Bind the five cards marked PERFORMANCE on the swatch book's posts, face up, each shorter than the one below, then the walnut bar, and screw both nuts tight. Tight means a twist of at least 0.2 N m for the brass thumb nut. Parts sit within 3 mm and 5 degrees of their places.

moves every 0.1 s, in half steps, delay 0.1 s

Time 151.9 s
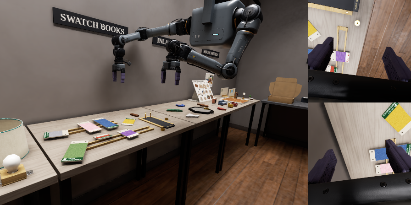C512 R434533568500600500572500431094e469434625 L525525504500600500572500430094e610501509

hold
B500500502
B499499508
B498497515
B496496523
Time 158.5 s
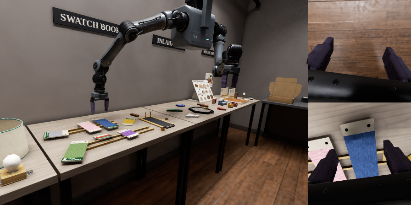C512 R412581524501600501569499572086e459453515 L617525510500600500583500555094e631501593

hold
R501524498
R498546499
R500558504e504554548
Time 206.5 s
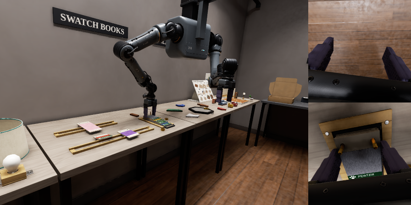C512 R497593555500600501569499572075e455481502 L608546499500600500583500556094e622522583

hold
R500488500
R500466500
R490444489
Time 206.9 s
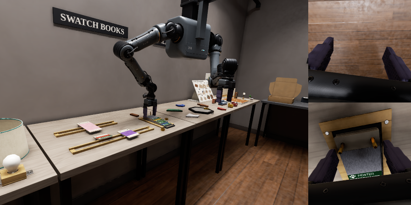C512 R497592555500600501569499572086e454481502 L609546499500600500583500556094e622522583

R478428466498502499500
R461438436496502498500
R442472410495502496500
R433498392496502494500 L500500500
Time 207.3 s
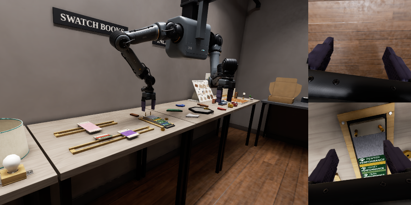C512 R491578546501600499570500571086e447458498 L608546499500600500583500556094e622522583

R430504389498502495500
R429506391497502497500
R429508391495504496500
R429510391496504494500
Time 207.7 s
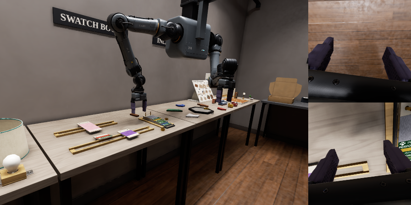C512 R477579524504600497571499571086e446443498 L608546499500600500583500556094e622522583

R430510389498502495500e495474511
R430510389497502497500
R432512390495502496500
R431516392495502496500
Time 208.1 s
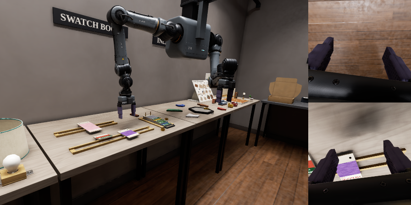C512 R459581497509599494573498569086e445437499 L608546499500600500583500556094e622522583

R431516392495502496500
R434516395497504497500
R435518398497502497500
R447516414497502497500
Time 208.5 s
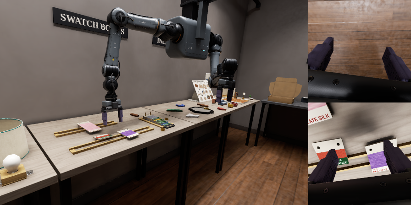C512 R445585476512599491574497567086e446441498 L608546499500600500583500556094e622522583

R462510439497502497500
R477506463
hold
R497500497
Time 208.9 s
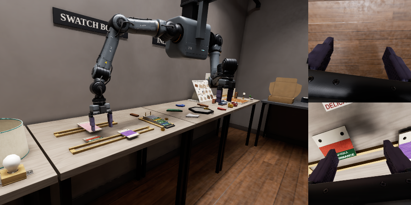C512 R436587462514598490575496567086e448449495 L608546499500600500583500556094e622522583

hold
hold
R489500491502498505500
R472500479505494509500
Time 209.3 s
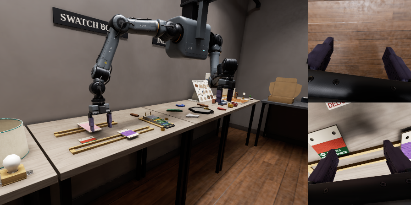C512 R435587461512599490574497567086e448449495 L608546499500600500583500556094e622522583

R454502461508490512500
R441504451510490516500
R448522459511492514500
R467542472507494510500
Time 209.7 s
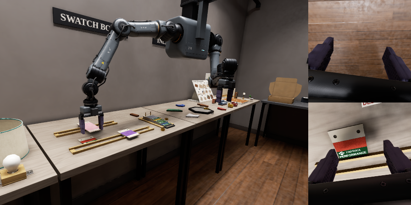C512 R424588453504600497570499571086e450455493 L608546499500600500583500556094e622522583

R486546487504496506500
R495538498
R497528501
R500522500
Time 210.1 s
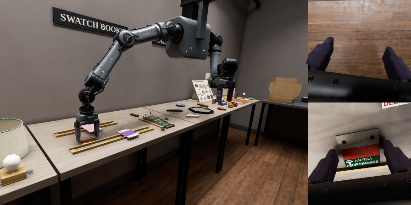C512 R421597450501600500568499573086e457469491 L609546499500600500583500556094e622522583

hold
R500504500
hold
hold
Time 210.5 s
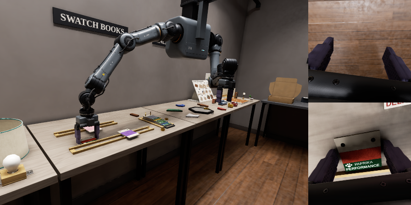C512 R421599450501600499568500573086e458473491 L608546499500600500583500556094e622522583

R502500501500500500478
hold
hold
hold
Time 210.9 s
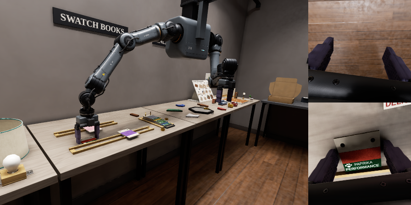C512 R422599450501600499568500573079e458472491 L608546499500600500583500556094e622522583

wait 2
R500498500
R498482499
R498460499
R497430501
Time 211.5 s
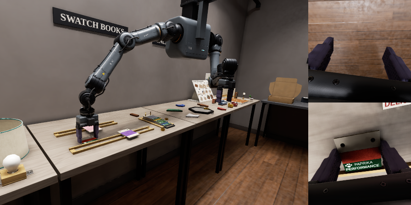C512 R422598450501600499568500573075e457470491 L609546499500600500583500556094e622522583

R502414510502500501500
R511430543
R524460577502502501500
R529490595
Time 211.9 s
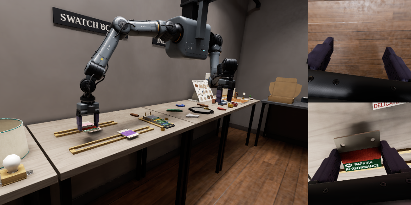C512 R422582454500600500568500573075e449451494 L608546499500600500583500556094e622522583

R528508594
R521512574501502498500
R514508546
R507504523
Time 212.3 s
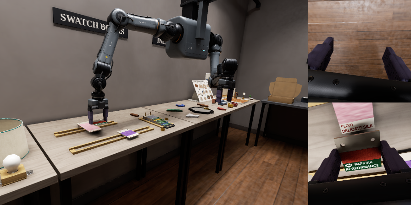C512 R428582473500600500569500572075e446442497 L608546499500600500583500556094e622522583

hold
hold
hold
B499503500
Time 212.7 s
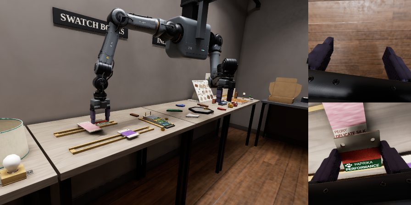C512 R429582476500600500569500572075e446441498 L608546499500600500583500556094e622522583

B498509500
B496518500
B494527500
B493536500
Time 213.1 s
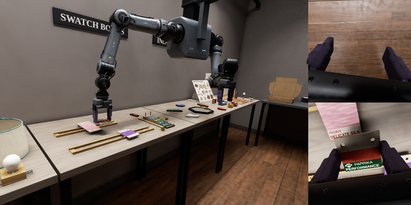C512 R433582480500600500569500572075e449441501 L612546503500600500583500556094e624522586

B491543500
B489550500
R501500503 B488556500
B487560500
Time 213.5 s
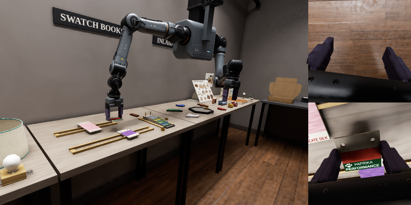C512 R447582495500600500569500572075e462441514 L626546518500600500583500556094e638522600

B486563501
B486565501
B486566500
B486565500
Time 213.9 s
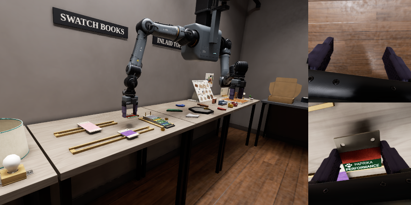C512 R468582516500600500569500572075e482441534 L647546539500600500583500556094e657522620

B486563500
B487559500
B488555500
B489549500
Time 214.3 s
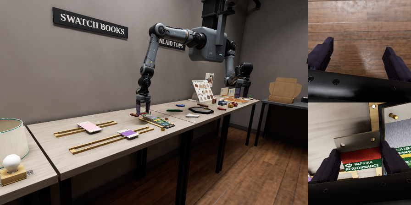C512 R487582536500600500569500572075e502441555 L666547560500600500583500556094e677522641

B491542500
B493535500
B494527501
B496517501
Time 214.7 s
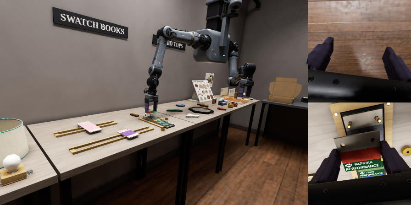C512 R501582550500600500569500572075e517441572 L680546574500600500583500556094e693522658

B498508500
hold
hold
hold
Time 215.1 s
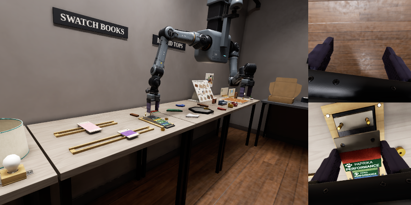C512 R502582551500600500569500572075e519441573 L681546575500600500583500556094e694522659

hold
R491504509
R482506516
R476506518498500499500
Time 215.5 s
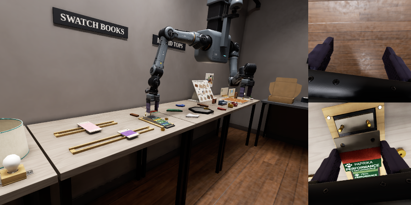C512 R501583553500600500569500572075e519441573 L681546575500600500583500556094e694522659

R479506517
R488506512
R497506503
R500508500
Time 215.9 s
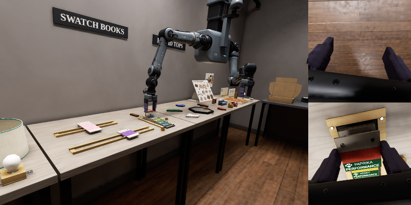C512 R497584556500600500569500572075e519443573 L681546575500600500583500556094e694522659

R500510500
R500514500
R500520500
R502524501
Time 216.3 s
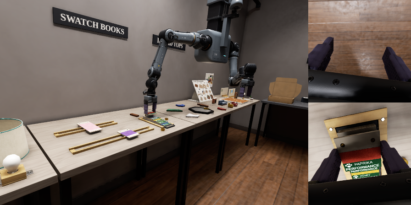C512 R497587556500600500569500572075e519446572 L681546575500600500583500556094e694522659

R502524501
R500520500
R500514500
hold
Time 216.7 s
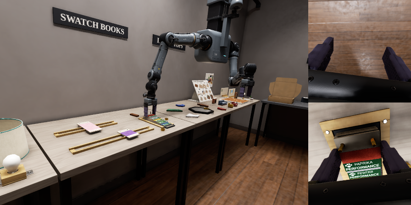C512 R497592556500600500569500572075e520451571 L681546575500600500583500556094e694522659

R498502499
hold
hold
R500500500500502500511
hold
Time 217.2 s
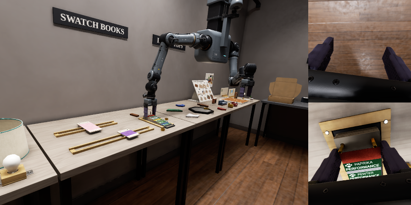C512 R497592556501600500569500572075e520451571 L681546575500600500583500556094e694522659

hold
hold
hold
hold
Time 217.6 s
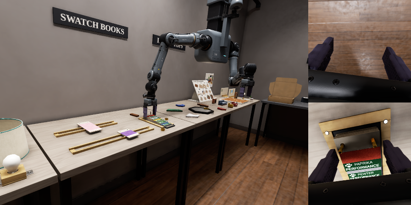C512 R497592556501600500570500572086e520451571 L681546575500600500583500556094e694522659

R500498500
R500482500
R497460501500496500500
R486438507499480502500
R475430515501460503503
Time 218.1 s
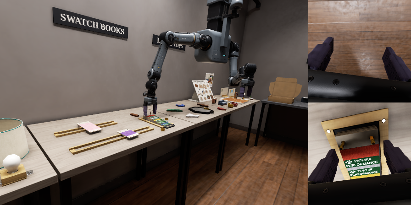C512 R497588556501600500569500572086e520447572 L681546575500600500583500556094e694522659

R457456527502434501500
R444488536501414498500
R440504541501408498500
R438506540500406500500
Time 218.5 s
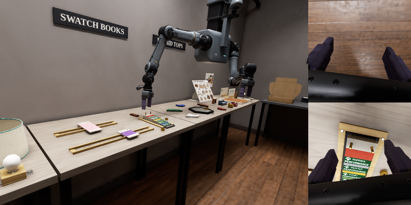C512 R487578562500600500520500598089e518440574 L681546575500600500583500556094e694522659

R439508538500404500500
R439508538500404500500
R442508535499412502500
R449510534500422500500
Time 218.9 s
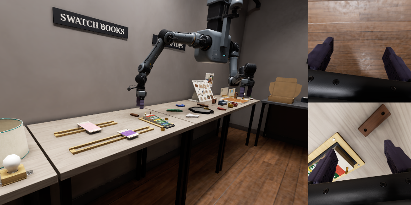C512 R475580570500600500457500590089e519447574 L681546575500600500583500556094e694522659

R462508525500440500500
R475506515498460499500
R487502505498480499500
R497500503
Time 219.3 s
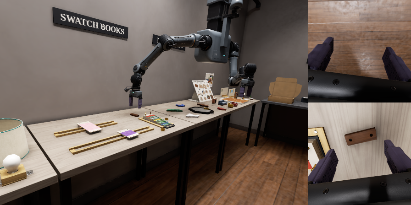C512 R466582576501600500419501559089e518456576 L681546575500600500583500556094e694522659

hold
hold
R500518500499500502500
R500538500
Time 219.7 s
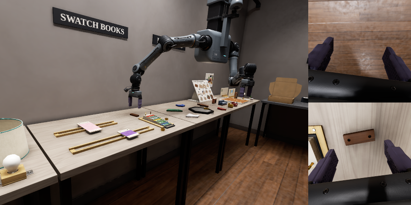C512 R466581576501600500419501559089e518456576 L681546575500600500583500556094e694522659

R502552501499500502500
R501556498498500504500
R499548497
R499534497
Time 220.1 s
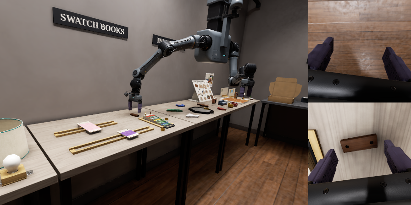C512 R466593576499600499419500558089e520469580 L681546575500600500583500556094e694522659

R498524499
R498520499
R500512500
hold
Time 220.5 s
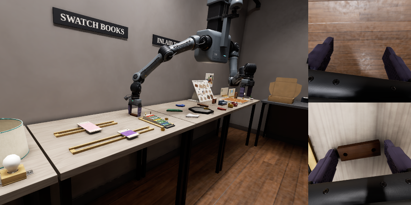C512 R466598575498600499419499558089e520474583 L681546575500600500583500556094e694522659

hold
hold
hold
R500500500500500500475
R500500500
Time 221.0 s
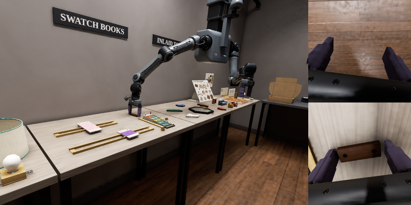C512 R466598575498600499419499558089e520475583 L681546575500600500583500556094e694522659

hold
hold
hold
hold
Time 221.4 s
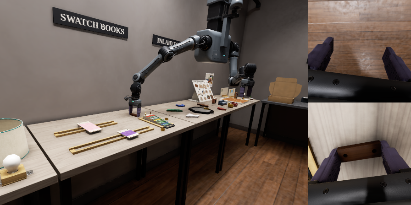C512 R466598575498600499419499558074e520475583 L681546575500600500583500556094e694522659

R500490500
R500472500
R501446498
R502418496503498499500
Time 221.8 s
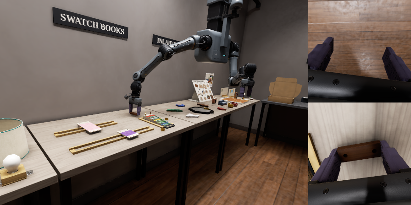C512 R466594576498600499419499558074e520471581 L681546575500600500583500556094e694522659

R512416492503476497500
R532438484503442497500
R549466479502420496500
R555488475501410498500
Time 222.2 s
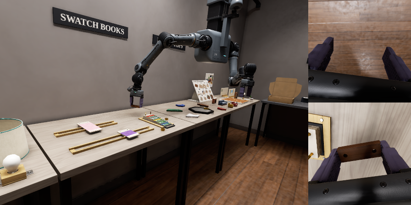C512 R470579573499600500405499532074e518451575 L681546575500600500583500556094e694522659

R554500472500406500500
R554502472502404501500
R552502473502410501500
R544502476501422498500
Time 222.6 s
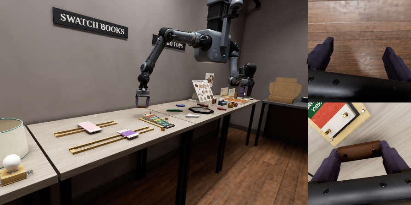C512 R484578566499600500411499455074e519440573 L681546575500600500583500556094e694522659

R534504483501440498500
R520508489500462500500
R511512494500480500500
R503516499
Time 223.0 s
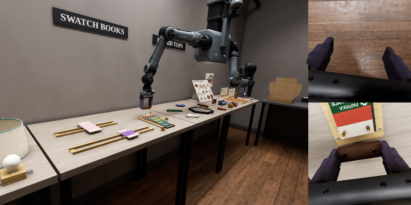C512 R489580563500600500430500429074e519440573 L681546575500600500583500556094e694522659

R500512500
R500506500
hold
hold
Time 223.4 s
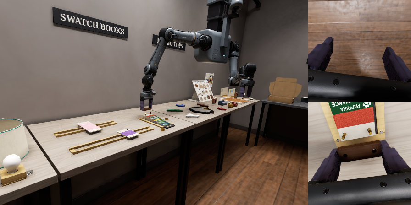C512 R489582563500600500430500429074e519442572 L681546575500600500583500556094e694522659

hold
R508502493
R518506484500498500500
R522506481
R521506483
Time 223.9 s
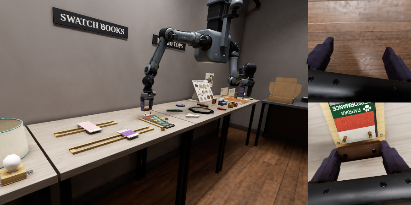C512 R491583561500600500431500428074e519442572 L681546575500600500583500556094e694522659

R511506490
R504506495
R500506500
R500510500
